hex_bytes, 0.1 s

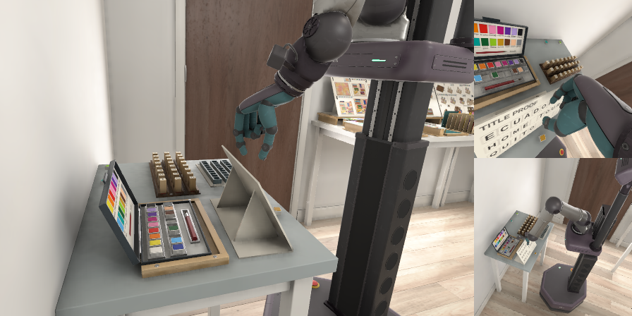R 39 147 565, 0 100 -1, -80 0 61, 16, tips 15 25 124, 15 68 125, 7 43 74, -10 41 66, -21 39 59. Base. Camera 300, 2 28 96, 100 -5 0

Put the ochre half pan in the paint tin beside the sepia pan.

7607F18FF8027FA915D58800800800800800800800800800800800800800800800800800800
